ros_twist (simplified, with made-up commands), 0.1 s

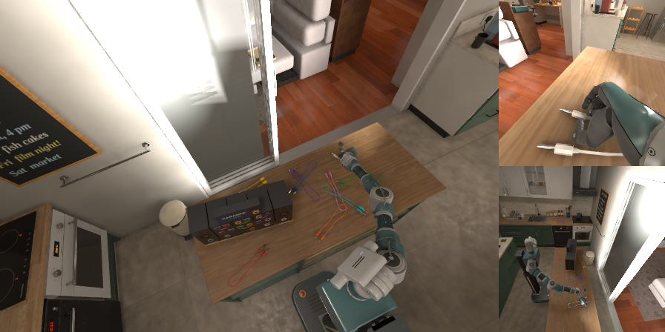R 747 -525 857, 55 4 -83, 9 -100 1, 13, tips 17 26 106, 18 65 108, 6 44 73, -10 41 66, -21 39 59. Base. Camera 100 246 2213, 53 -9 -84, -39 -91 -14

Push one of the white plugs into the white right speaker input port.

twist: {linear: {x: -0.001, y: -0.002, z: -0.010}, angular: {x: 0.00, y: 0.00, z: 0.00}}
gripper: {position: 0.014}
thumb: {thumb_x: 0.001, thumb_y: -0.015, thumb_z: 0.009}
index: {index_x: -0.002, index_y: 0.022, index_z: 0.004}
middle: {middle_x: 0.000, middle_y: 0.000, middle_z: 0.000}
ring: {ring_x: 0.001, ring_y: 0.002, ring_z: 0.010}
little: {little_x: 0.000, little_y: 0.000, little_z: 0.000}
cmd_vel: {linear: {x: 0.000, y: 0.000}, angular: {z: 0.00}}
